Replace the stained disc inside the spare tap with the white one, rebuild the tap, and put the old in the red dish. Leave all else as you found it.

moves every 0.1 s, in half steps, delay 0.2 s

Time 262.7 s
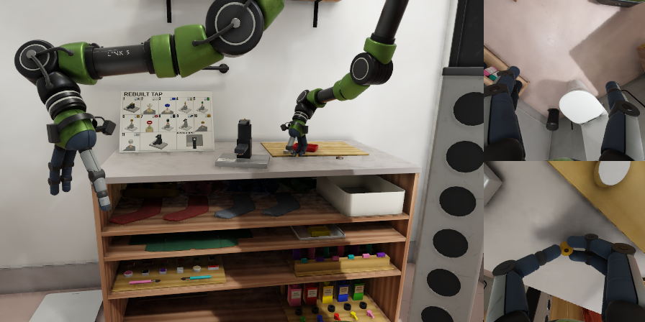C515 R557585595499600499565501576008t500487629i512512630m488513630e606497537 L428557398500600500581500442126t500575645i512426647m488426647e497482415

R499472497
R484448495501498498500
R467428492501494498500
R442414490501492498500
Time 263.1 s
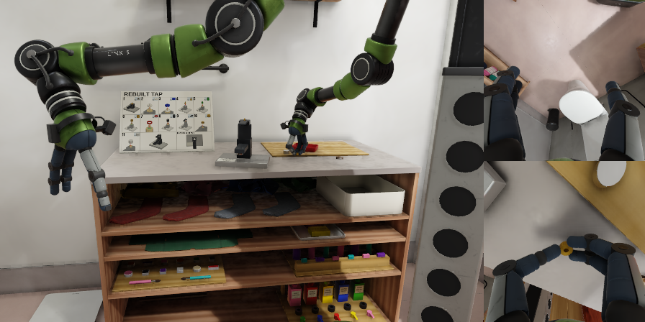C515 R557581595499600499565501576008t500487629i512512630m488513630e606498536 L428557398500600500581500442126t500575645i512426647m488426647e497482415

R422408487503490499500
R408408483504488498500
R402410481504486498500
R401414480504486498500t500503499
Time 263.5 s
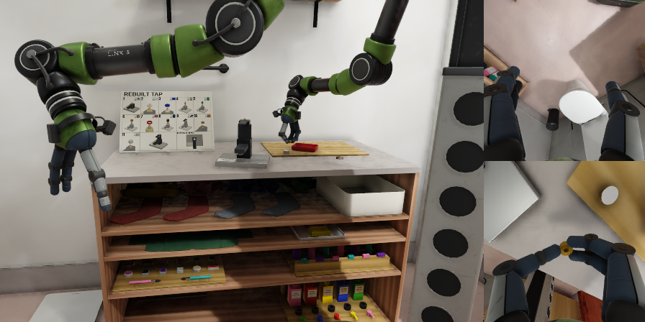C515 R543565593500600502560499580008t500487629i512512630m488513630e603497535 L428557398500600500581500442126t500575645i512426647m488426647e497482415

R399414482503486499500
R398416481503486499500
R397416482503486499500
R398418481504486498500
